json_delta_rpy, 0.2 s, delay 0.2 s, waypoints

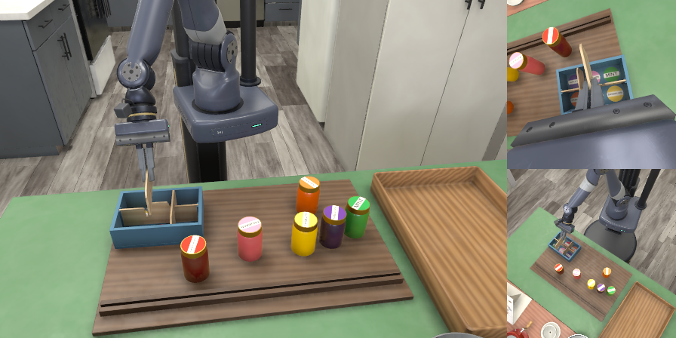R 419 -274 153, 57 -11 -82, -20 -98 -1, 3. Base. Camera 1136 -314 662, -75 31 -58, 38 93 0

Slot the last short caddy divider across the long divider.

{"arm": {"position": {"x": -16.9, "y": -15.0, "z": -21.7}, "rotation": {"roll": -0.3, "pitch": 0.1, "yaw": -3.9}, "grip": 0.00}, "base": {"forward": 0.5, "left": -0.2, "turn_left": 0.1}}
